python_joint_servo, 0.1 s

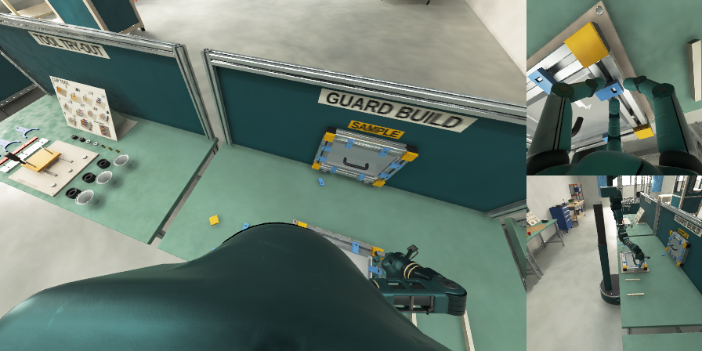R joints 77 28 69 40 -103 85, 243 -413 72, 0 0 -100, -91 -41 0, 34, tips 0 -25 152, 21 12 152, -22 13 152. Torso joints 811. Base. Camera 97 15 842, 52 12 -85, 22 -97 0
arm.servo_j([1.349, 0.482, 1.198, 0.697, -1.789, 1.485])
arm.gripper.move(0.034)
arm.move_thumb(0.000, -0.025, 0.152)
arm.move_index(0.021, 0.012, 0.152)
arm.move_middle(-0.022, 0.013, 0.152)
torso.move(0.811)
base.move(0.000, 0.000, 0.000)

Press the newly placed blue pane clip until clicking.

arm.servo_j([1.345, 0.462, 1.270, 0.705, -1.826, 1.523])
arm.gripper.move(0.037)
arm.move_thumb(0.000, -0.027, 0.152)
arm.move_index(0.022, 0.013, 0.152)
arm.move_middle(-0.023, 0.013, 0.152)
